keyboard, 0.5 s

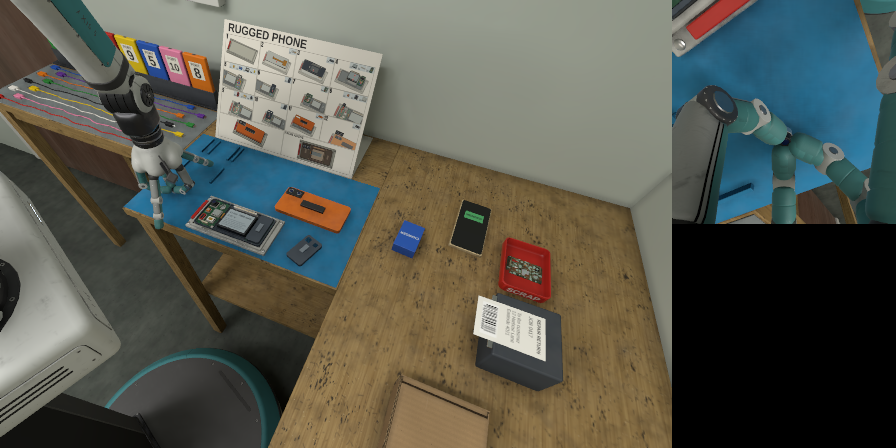R -365 586 550, 0 100 0, -96 0 29, 6, tips 0 -11 133, 105 -34 136, 7 9 133, -6 9 133, -107 -35 134. Base. Camera 604, 3 79 62, 100 -4 0

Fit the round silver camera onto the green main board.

> d74 r23 s27 k1 e3 l3 x3
